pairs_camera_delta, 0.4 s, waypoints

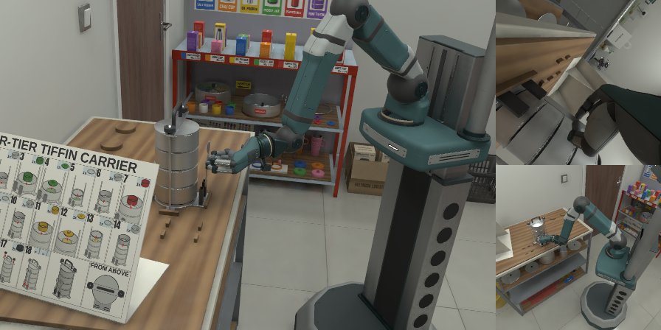R -108 -11 1308, -99 -3 12, -12 46 -88, 0, tips 17 35 106, 19 54 108, 6 44 64. Base. Camera 1620, 6 -89 -45

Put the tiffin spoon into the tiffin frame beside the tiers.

position x=-10 y=+1 z=-2 rotation rx=-0.3 ry=+1.2 rz=-2.0 thumb thumb_x=+1 thumb_y=+2 thumb_z=-1 index index_x=+0 index_y=-3 index_z=-2 middle middle_x=+0 middle_y=+0 middle_z=+0 | base forward=+0 left=+0 turn_left=+0.0
